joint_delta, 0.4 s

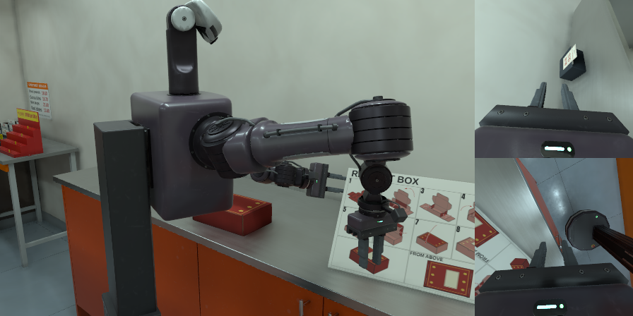R joints 118 62 -126 121 -74 5 -125, 401 -279 128, 0 0 -100, -100 -1 0, 30. L joints 73 51 -109 108 29 -39 0, 630 104 177, 93 -28 -22, -28 -20 -94, 30. Torso joints 838. Base. Camera -291 -1026 620, 41 88 -24, 90 -43 -2

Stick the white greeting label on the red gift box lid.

R499499500498501501499500 L470399519373487517528500 B500500500
